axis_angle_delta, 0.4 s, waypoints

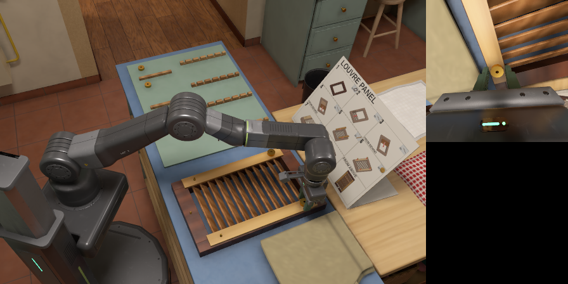R 155 -741 940, 1 0 -100, 90 44 1, 33. Base. Camera -555 -634 2001, 62 16 -76, 26 -97 0

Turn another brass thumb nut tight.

position: 0.1 0.1 0.0; rotation: 0.00 0.00 1.00 22.4
base: 0.0 0.0 0.0
